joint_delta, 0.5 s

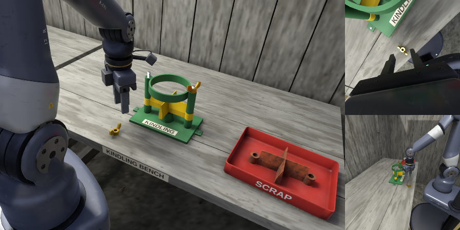R joints -27 16 115 -1 49 38, 334 141 889, 1 0 -100, -17 -99 0, 43. Torso joints 437. Base. Camera 21 -398 1322, 56 58 -60, 76 -64 8

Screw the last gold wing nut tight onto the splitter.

R464561549503389454500 B500500500
